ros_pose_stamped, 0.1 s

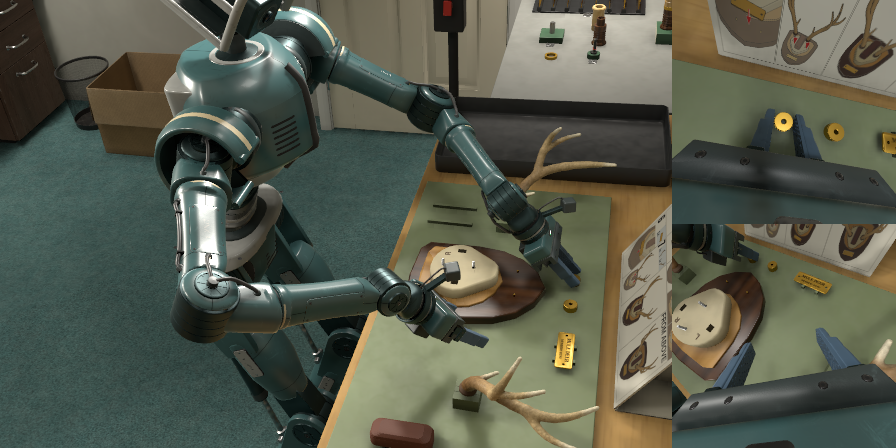R 484 -216 105, 50 50 -71, 71 -71 0, 86. L 651 37 33, 63 1 -78, 1 -100 0, 26. Base. Camera 682 -1246 1118, -30 75 -60, 95 30 -10
right_pose: {position: {x: 0.4844, y: -0.2162, z: 0.1054}, orientation: {x: -0.854, y: -0.356, z: -0.351, w: 0.145}}
right_gripper: {position: 0.0858}
left_pose: {position: {x: 0.6509, y: 0.0374, z: 0.0328}, orientation: {x: -0.942, y: -0.003, z: -0.334, w: 0.002}}
left_gripper: {position: 0.0265}
base: {forward: 0.0000, left: 0.0000, turn_left: 0.000}

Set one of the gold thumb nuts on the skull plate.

right_pose: {position: {x: 0.4843, y: -0.2163, z: 0.1053}, orientation: {x: -0.854, y: -0.356, z: -0.351, w: 0.145}}
left_pose: {position: {x: 0.6508, y: 0.0375, z: 0.0328}, orientation: {x: -0.943, y: -0.004, z: -0.333, w: 0.001}}
left_gripper: {position: 0.0000}
